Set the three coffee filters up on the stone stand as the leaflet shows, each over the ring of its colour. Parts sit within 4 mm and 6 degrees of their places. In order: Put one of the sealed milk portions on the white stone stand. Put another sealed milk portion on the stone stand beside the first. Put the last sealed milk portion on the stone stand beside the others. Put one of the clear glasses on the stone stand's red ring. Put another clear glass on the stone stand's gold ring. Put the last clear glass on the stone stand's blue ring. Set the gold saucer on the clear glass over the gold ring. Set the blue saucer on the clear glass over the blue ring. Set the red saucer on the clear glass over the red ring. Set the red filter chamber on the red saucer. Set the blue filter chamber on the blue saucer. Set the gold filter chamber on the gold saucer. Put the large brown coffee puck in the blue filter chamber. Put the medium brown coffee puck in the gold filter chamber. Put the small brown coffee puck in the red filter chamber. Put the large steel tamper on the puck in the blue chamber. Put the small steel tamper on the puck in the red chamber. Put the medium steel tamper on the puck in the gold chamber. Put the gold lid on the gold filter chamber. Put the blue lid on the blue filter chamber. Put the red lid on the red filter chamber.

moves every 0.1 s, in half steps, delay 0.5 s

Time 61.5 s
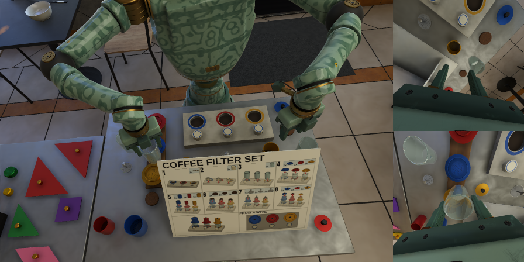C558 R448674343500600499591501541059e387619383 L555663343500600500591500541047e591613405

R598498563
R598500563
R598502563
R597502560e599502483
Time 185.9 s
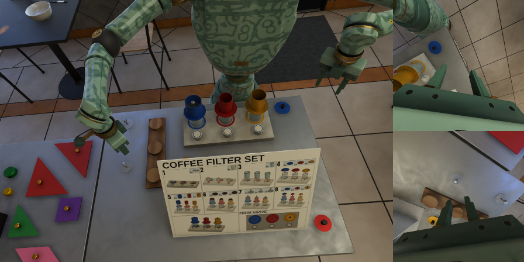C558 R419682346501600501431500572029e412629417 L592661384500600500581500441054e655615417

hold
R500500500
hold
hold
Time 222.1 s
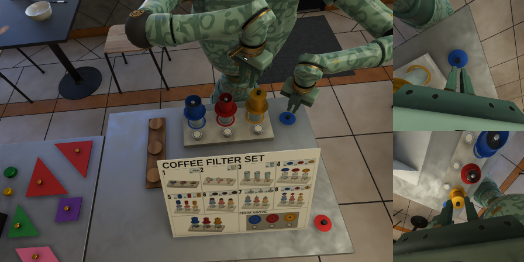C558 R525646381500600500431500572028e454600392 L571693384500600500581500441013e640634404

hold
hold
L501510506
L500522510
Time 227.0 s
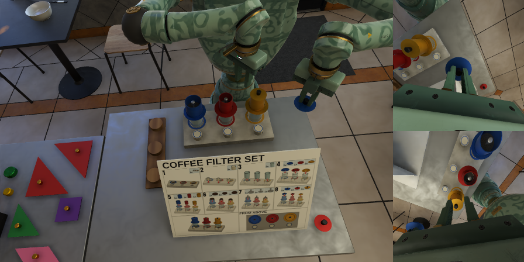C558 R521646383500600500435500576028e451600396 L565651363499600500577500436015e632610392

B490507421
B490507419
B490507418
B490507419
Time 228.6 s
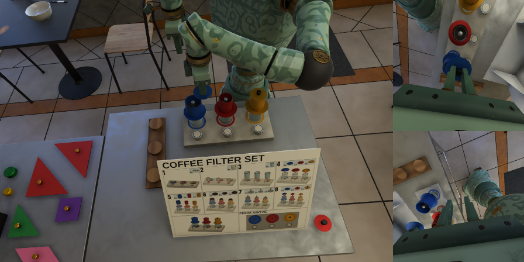C558 R471646427500600500507500600028e431600485 L488651381500600500509500400015e556610355

hold
L496504502499500504500
L490510503498500509500
L484520505499500514500
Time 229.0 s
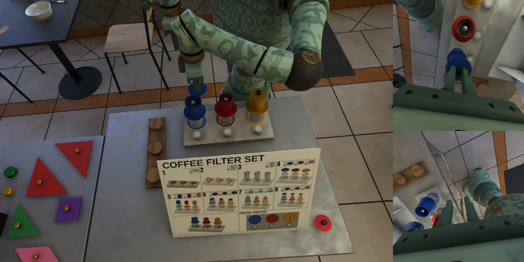C558 R469646430500600500511500599028e432600492 L485651384500600500505500400015e550610355

L481526505500500520500
L485528506499500517500
L490526503500500510500
L496518502
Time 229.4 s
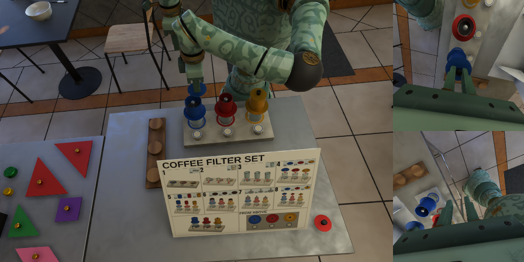C558 R469646430500600500511500599028e432600491 L485652384498600500506500400015e551610355

L500508500
hold
L502500501
hold
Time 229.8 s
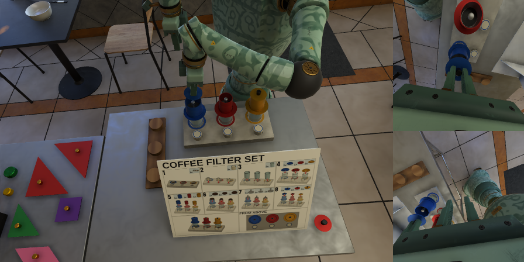C558 R469646430500600500511500599028e432600491 L481657385487599499505500400015e552617355

hold
hold
L497506500
L494514498
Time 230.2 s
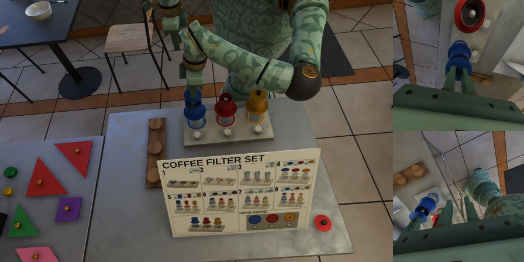C558 R469646430500600500511500599028e432600491 L481659384486599499506500400015e553619355

L496520499
L497520500
L499516502
L500514500499500502500
L502510501
L502506501
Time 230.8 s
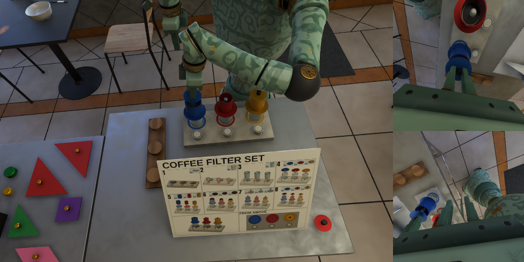C558 R469646430500600500511500599028e432600491 L480661384486599499505500400015e552620355

L503504500
L504504501
L504502501501500498500
L504502501501498496500
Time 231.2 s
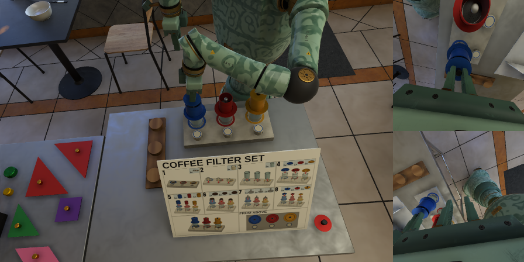C558 R469646430500600500511500599028e432600491 L480665384486599499506500400015e552622355

L502502501500500490500
L499502502501500486500
L497504500501500483500
L497504500501500483500
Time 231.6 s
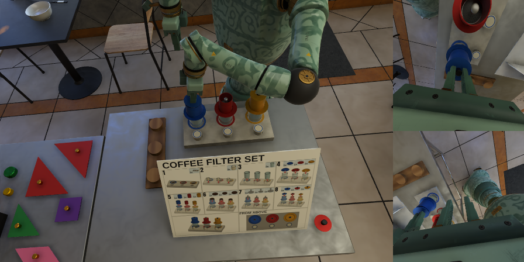C558 R469646430500600500511500599028e432600491 L480666384485599499506500400015e553623355

hold
L500500500500500497500
hold
hold
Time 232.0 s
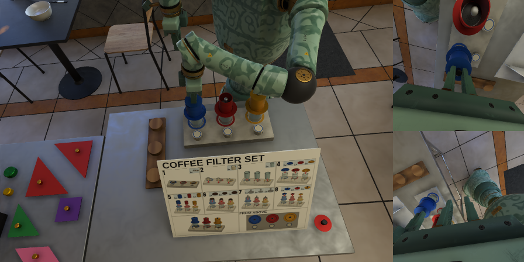C558 R469646430500600500511500599028e432600491 L480667384492600500506500400015e550622356

hold
hold
L500500503
hold
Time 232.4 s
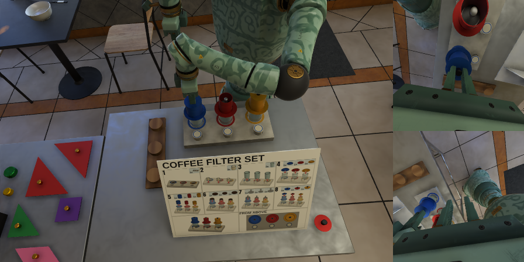C558 R469646430500600500511500599028e432600491 L480668384499600500506500400015e547620357

hold
hold
L500500500500500500513
hold
hold
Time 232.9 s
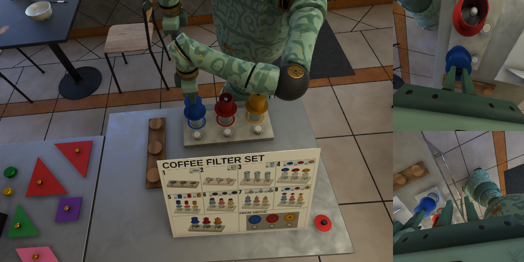C558 R469646430500600500511500599028e432600491 L480668384499600500506500400015e546620357

hold
L502490501
L502478501
L505460491
L511446476500498500500
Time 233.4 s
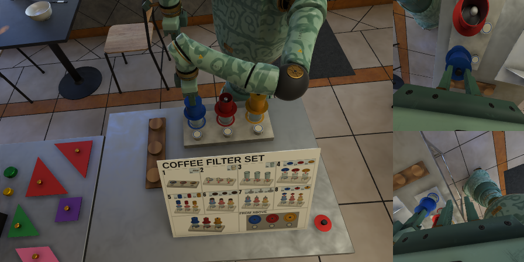C558 R469646430500600500511500599028e432600491 L480668384500600500506500400028e546620357

L524444453500496500500
L535450429500494503500e556482483
L546456412499494504503e566490483
L551460405499492504500
L551458408499492504500
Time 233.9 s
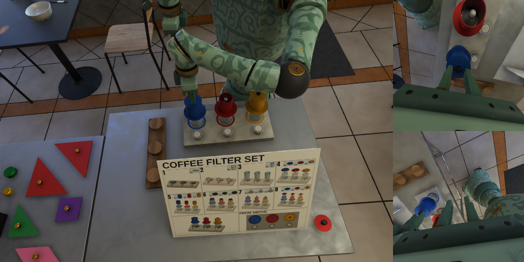C558 R469646430500600500511500599028e432600491 L480663384499600500506500400028e547617356

L554458410499492504500
L559460411499492502500
L560462413499492502500
L562462414499492504500
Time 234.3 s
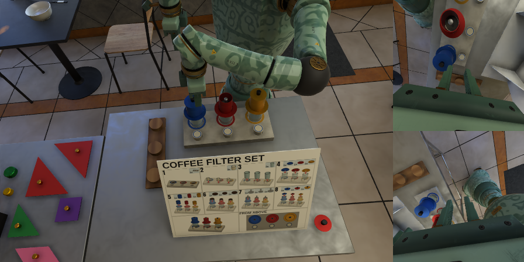C558 R469646430500600500511500599028e432600491 L487653370497600500510500400031e557613353

L565462416499492504500
L569464417498492503500
L571468418498492503500
L575476419498492503500
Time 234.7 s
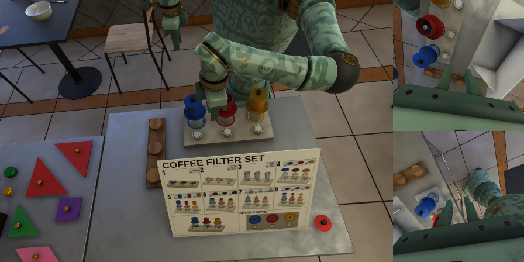C558 R469646430500600500511500599028e432600491 L499644351494600499515500401031e571610352

L577488420496492505500
L580502423496492505500
L582514427498492503500
L580532433498492503500
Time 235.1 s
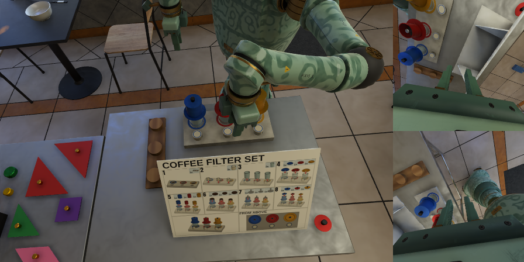C558 R469646430500600500511500599028e432600491 L511637335492600499520501402031e582607353

L574554441498492503500
L568572449498494503500
L564580453498494503500
L564582456498494503500
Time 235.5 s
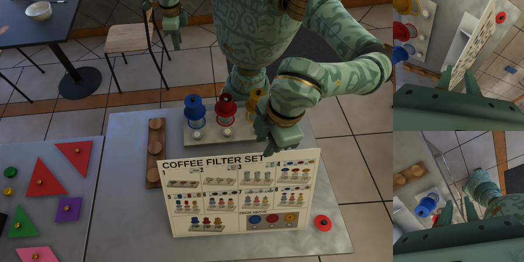C558 R469646430500600500511500599028e432600491 L529634316488599497527500404031e591608354

L566582458498494503500
L565584459498494503500
L562588462498494503500
L560590465498494503500
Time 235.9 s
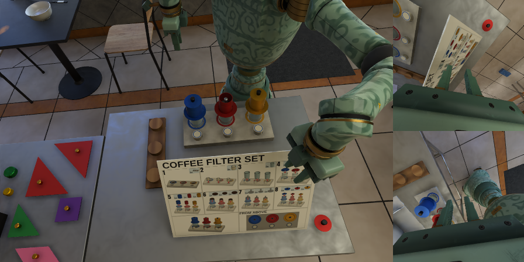C558 R469646430500600500511500599028e432600491 L545644303486599496531500405031e599611357

L557592469
L552592472499496502500
L544592476499496502500
L531580483497496500500
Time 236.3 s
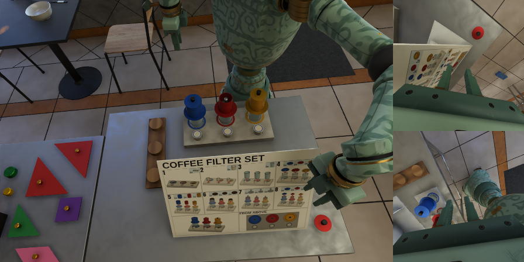C558 R469646430500600500511500599028e432600491 L559662294484599494535501406031e605614359

L516558492497498500500
L504534498
L499516502
hold
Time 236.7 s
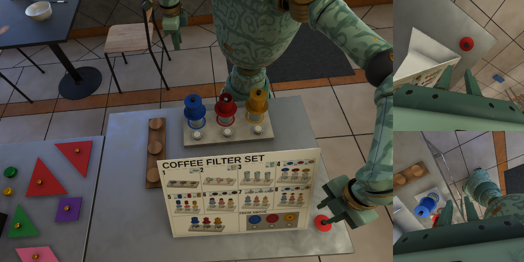C558 R470646430500600500511500599028e432600491 L572681287482598494538501408031e604618359

hold
hold
hold
hold
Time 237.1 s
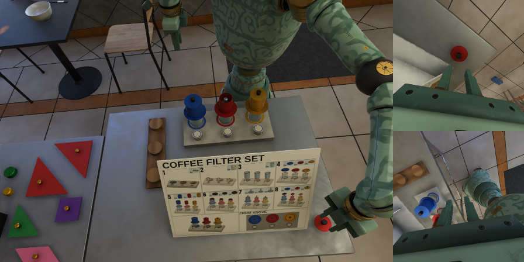C558 R469646430500600500511500599028e432600491 L576693285482598492540500408031e600623358

hold
L502498501501502498500
L503498502502506494500
L505494506504510488500
L507492508505516484500
L508492509506518482500
L509496507505516481500
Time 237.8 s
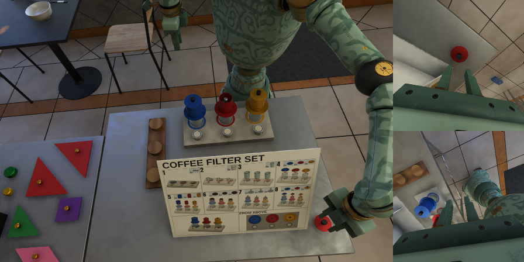C558 R469646430500600500511500599028e432600491 L576694285482598492540500408031e600623358

L508504506504512485500
L504508505503508490500
L503508502
hold
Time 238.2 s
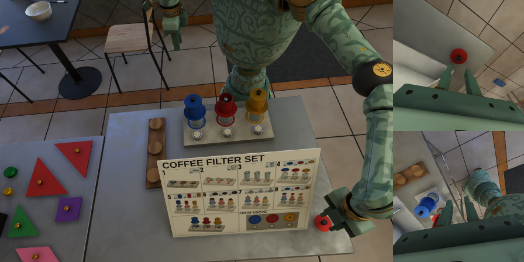C558 R469646430500600500511500599028e432600491 L577693286489599496533500406031e598623357

hold
L500500503500502500500
hold
L500500500500500500500
